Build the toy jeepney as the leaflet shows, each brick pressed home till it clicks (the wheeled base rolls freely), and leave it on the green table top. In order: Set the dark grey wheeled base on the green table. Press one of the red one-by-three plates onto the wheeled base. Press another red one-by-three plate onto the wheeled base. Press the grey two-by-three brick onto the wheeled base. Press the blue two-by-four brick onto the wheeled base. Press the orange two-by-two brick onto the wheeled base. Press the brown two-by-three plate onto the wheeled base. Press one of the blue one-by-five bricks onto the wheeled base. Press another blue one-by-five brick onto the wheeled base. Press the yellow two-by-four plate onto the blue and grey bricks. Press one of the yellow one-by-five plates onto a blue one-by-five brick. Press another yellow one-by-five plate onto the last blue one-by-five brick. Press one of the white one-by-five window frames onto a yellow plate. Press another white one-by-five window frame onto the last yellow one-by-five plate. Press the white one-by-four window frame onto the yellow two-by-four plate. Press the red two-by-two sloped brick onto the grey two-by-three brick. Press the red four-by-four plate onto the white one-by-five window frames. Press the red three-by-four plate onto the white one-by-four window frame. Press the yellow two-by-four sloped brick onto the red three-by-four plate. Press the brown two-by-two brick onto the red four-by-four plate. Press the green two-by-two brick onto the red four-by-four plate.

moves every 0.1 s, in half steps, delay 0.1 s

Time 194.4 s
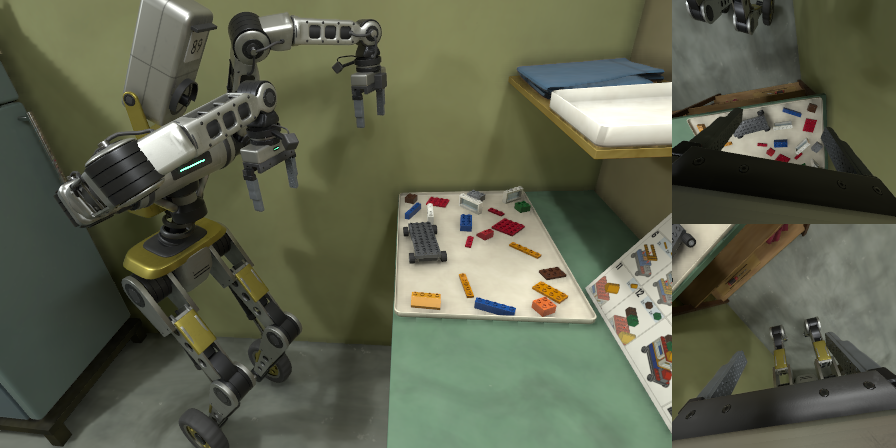C529 R458589441500600500447500415110e417545383 L518572515500600500554500584110e450511491

hold
R490500487500504500500
R475500470500512500500
R455500448500520500500
R440500431500526500500
R433500420500530500500
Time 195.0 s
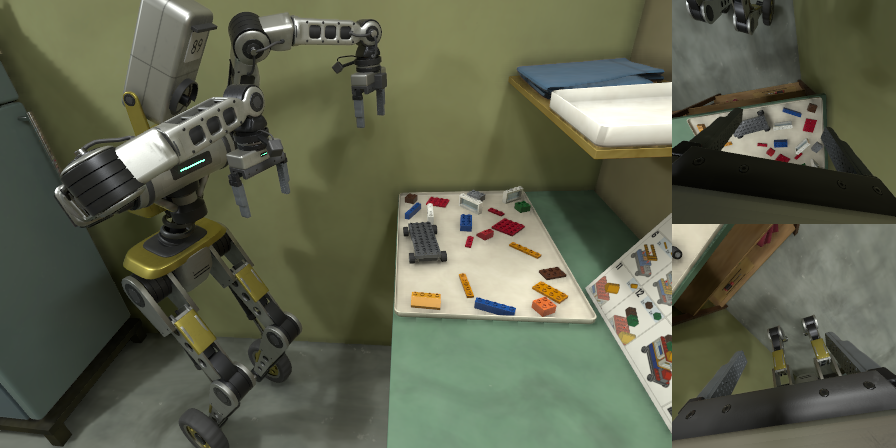C529 R451589434500600500438500422110e411545377 L518572515500600500554500584110e450511491

R432500418500532500500e411506437
R432500418500530502500e406508444
R430500418500530502500e401514451
R430500418500532502500
R431500420498532502500
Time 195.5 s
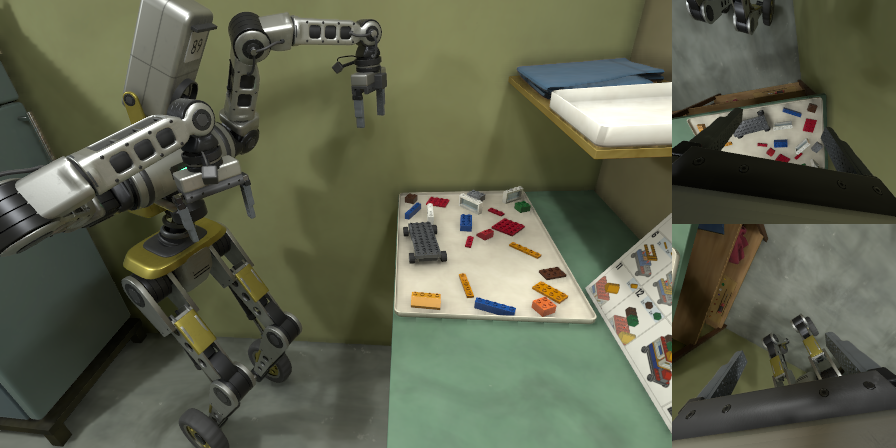C529 R433589411500600500418501443110e387548361 L518572515500600500554500584110e450511491

R433498420498530500500
R432500418500530500500
R430500418500530500500
R430500418498530502500e397532500
R432500418498532502500e402534508
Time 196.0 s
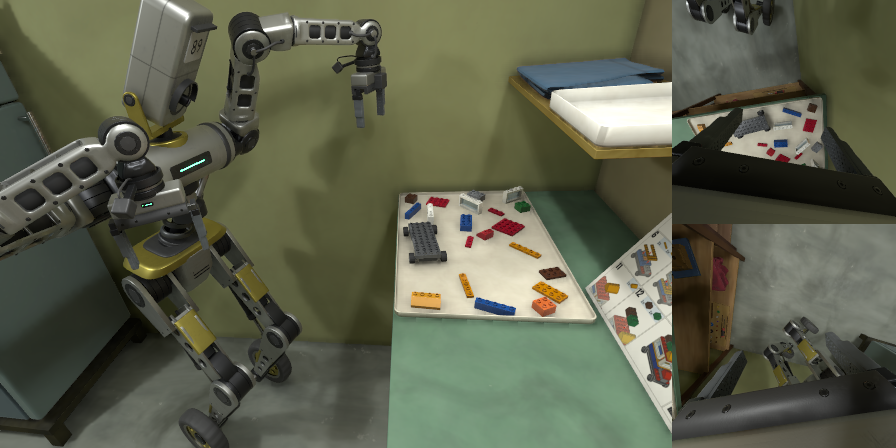C529 R414589389501600500405501468110e358557354 L518572515500600500554500584110e450511491

R432500418500532500500e409534516
R440500427500528500500
R452500443498522500500
R472500464498512502500
R490500485
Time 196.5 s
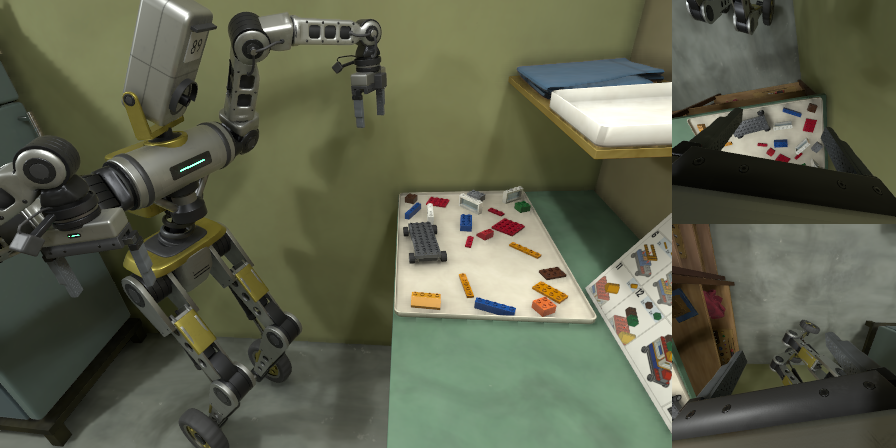C529 R399589371501600500400501493110e336565358 L518572515500600500554500584110e450511491

hold
hold
R500500500
L500500502
L501500508504500501500
R500498500500502500500 L503502518509500505500e516514487
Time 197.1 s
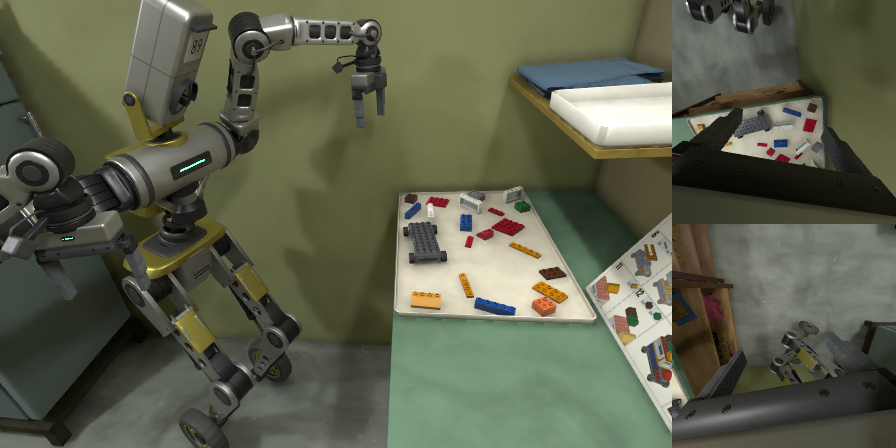C529 R398589370500600500400500493110e335566358 L518572515500600500554500584110e450511491

L504502528515500508500e527524478
L504500538520500511500e534532472
L503496544527502514500e539542467
L501492544531502517500e543554463
R500502500 L500486538535502519500e544562459
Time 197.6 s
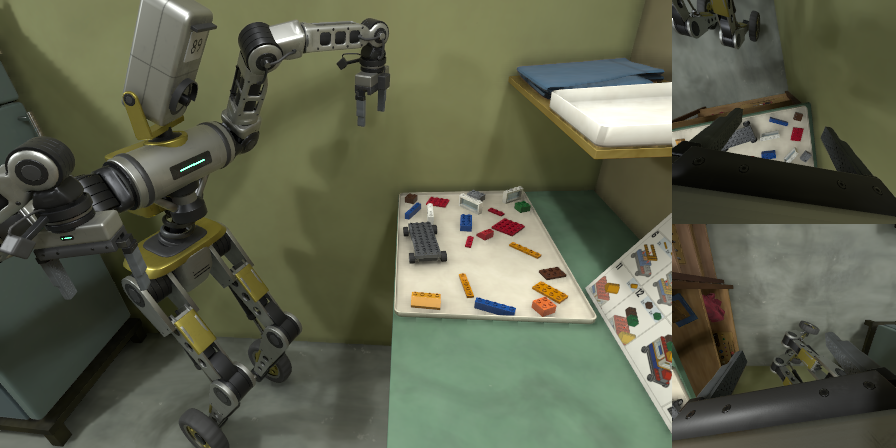C529 R398589370500600500400500494110e335566358 L519572523492598516554491583110e457518485

L501480530538504520500e544570459
L499476520540506524500e540576461
R500500500 L499476508541506526500e537582464
L501478494540508524500e531584465
L501480482538508524500e524582470
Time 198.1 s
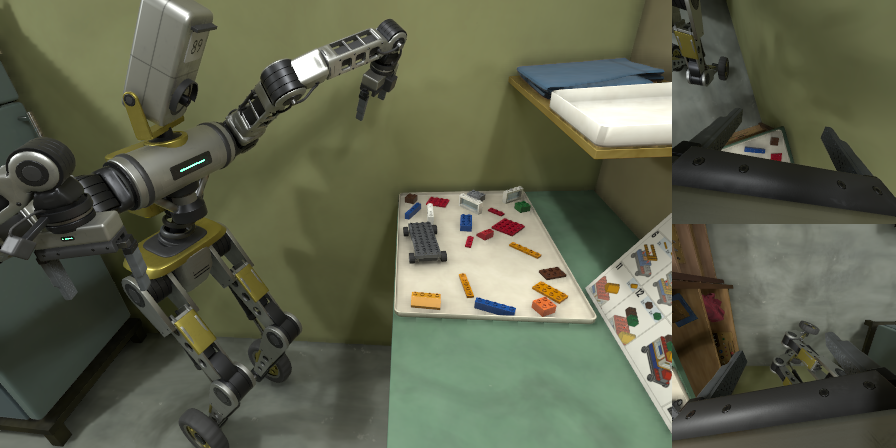C529 R398589370500600500400500494110e335566358 L519566530475584549561475575110e468536475

L500484472534506523500e516576475
L501490469530506522500e513568482
L501494469525506518500e508558485
L500498474520504513500e506544489
L499500480513502508500e503530493
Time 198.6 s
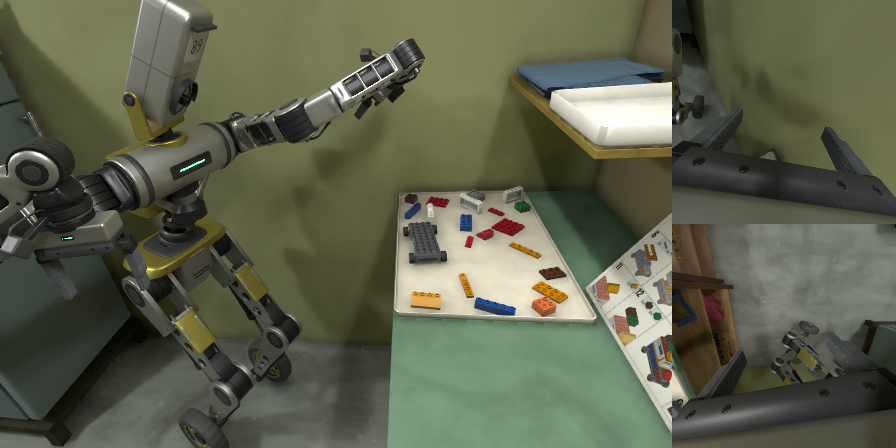C529 R398589370500600500400500494110e335566358 L519563524465561571571468563110e473556468

L498500490507500505500
hold
hold
hold
L490500504508496501500
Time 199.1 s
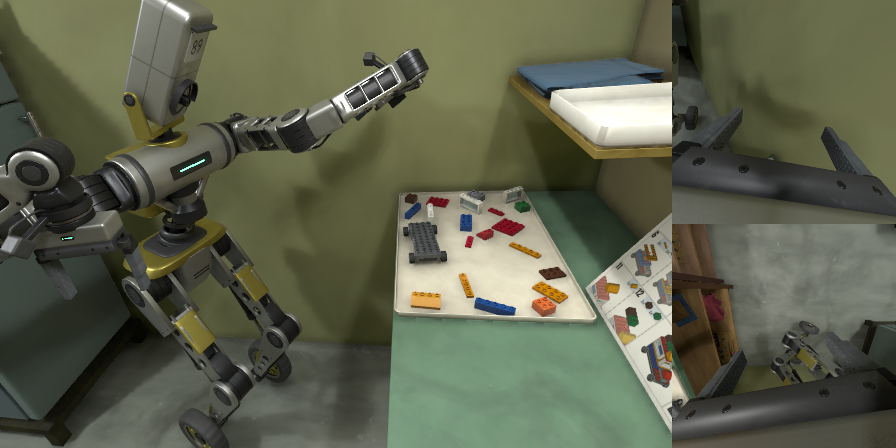C529 R398589370500600500400500494110e335566358 L519563520463552577574467559110e473560468

L481498505520490501500
L470496505531486501500
L460494502537484502500
L453490497541484502500
L448486492545482501500e479568483
